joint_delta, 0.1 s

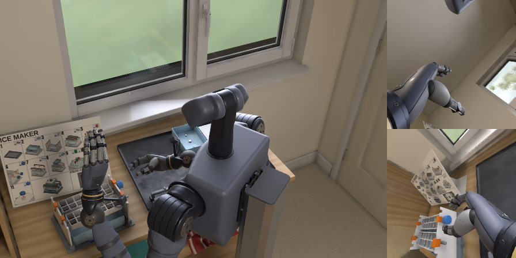R joints -14 18 -4 110 53 -29 60, 494 -147 157, 41 89 -17, 84 -45 -32, 50, tips 15 14 124, 24 79 125, 6 80 125, -10 40 66, -21 40 59. L joints 1 14 7 138 -26 30 51, 393 170 588, 73 -49 47, 56 3 -83, 96, tips 15 12 123, 21 -106 124, 4 -106 125, -13 -107 122, -28 -104 102. Torso joints 814. Base. Camera -402 930 1532, 39 -66 -64, -85 -53 3

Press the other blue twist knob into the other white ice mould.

R452554546547470449512501t500500500i500500500m500501500r500500500l499500500 L500500501500500500500500 B500500500
